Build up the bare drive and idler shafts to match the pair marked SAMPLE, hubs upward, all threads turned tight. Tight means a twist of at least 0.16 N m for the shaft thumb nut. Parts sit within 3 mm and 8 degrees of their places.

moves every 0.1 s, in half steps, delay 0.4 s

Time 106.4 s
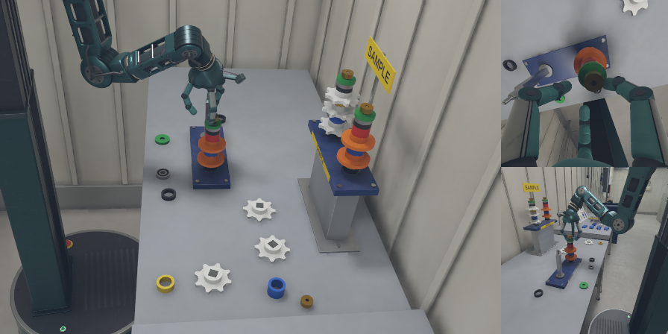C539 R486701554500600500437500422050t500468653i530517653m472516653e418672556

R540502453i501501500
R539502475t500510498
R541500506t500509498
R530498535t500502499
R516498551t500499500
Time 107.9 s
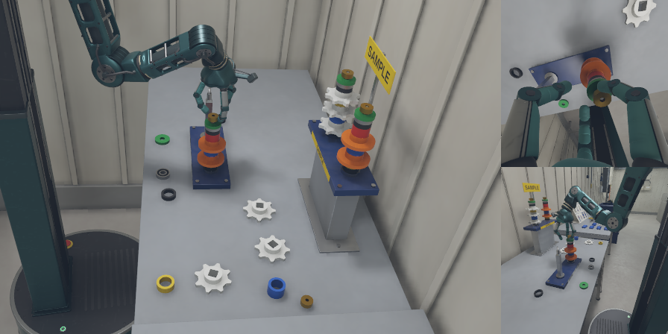C539 R494700557501600500437500422051t500468652i533519654m473515652e424671555

R516500456i497498499
R535500461i501500500
R538502459
R540502453
R540502474t500510498
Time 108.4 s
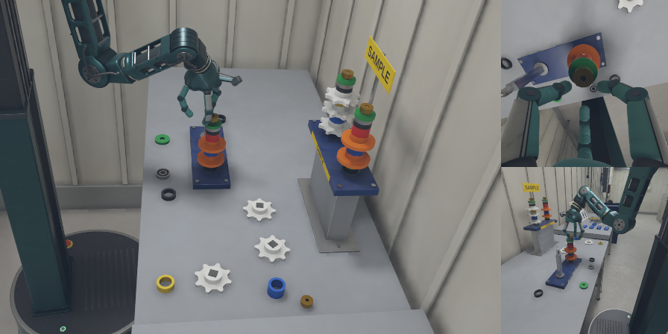C539 R487701549500600500437500422046t500468652i526515651m472516652e420672554

R541500506t500509498
R529498534t500502500
R516500551t500499500
R515500556
R520500558t500499500
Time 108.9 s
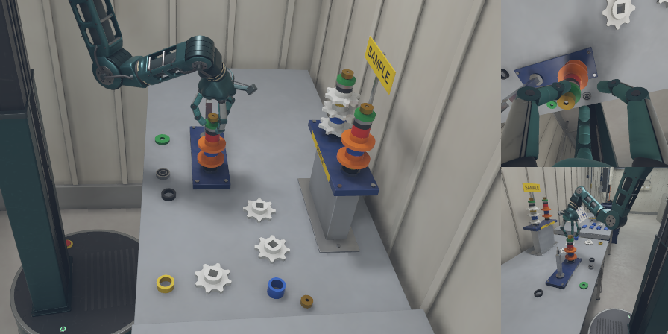C539 R498701544499600501437500422047t500470652i528516652m472516652e430669551

R501500546m510494498
R474500531m509495498
R454500509m502499499
R447498489m499500500
R445498486
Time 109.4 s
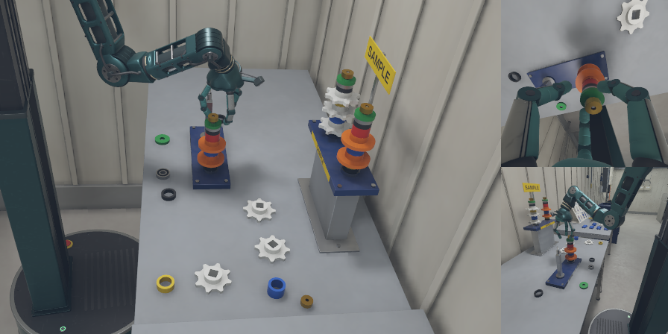C539 R500701556499600500437500422049t500468652i528516652m470517653e430669554

R440502489
R459502478i490494498
R485500463i490494498
R516500456i497498499
R537502460i500500501
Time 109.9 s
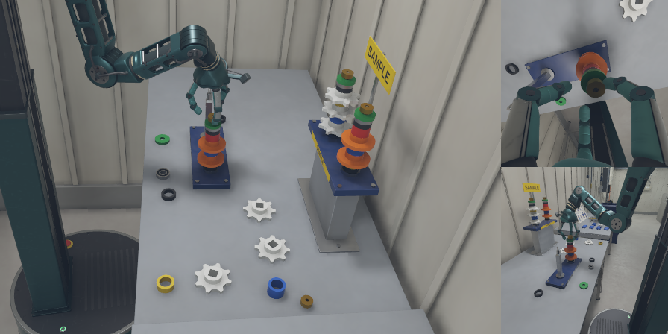C539 R488701555500600500437500422053t500468652i535520654m472516652e419672556

R540502458
R540502453
R539502475t500509499i501500500
R541500506t500509498
R529498534t500502500
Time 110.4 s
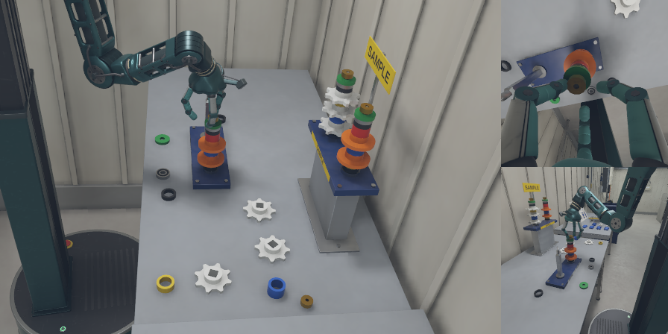C539 R491701546500600501438501422053t500460654i527516653m472516652e424671552

R516498551t500499500
R515500556
R518500554
R490500518m510494498
R458500483m510494498
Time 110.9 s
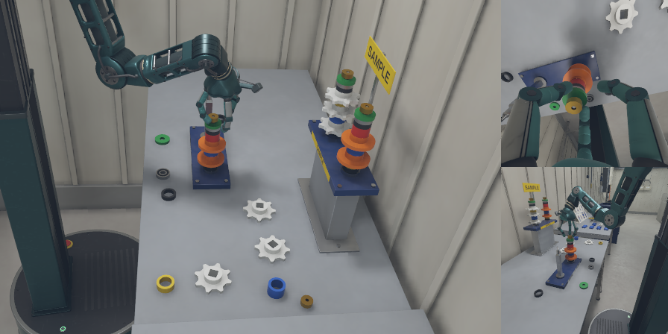C539 R499701547499600500437499422051t500469652i528516653m467519653e431669552

R458500476
R478498487m502499500
Rm498501501
hold
hold
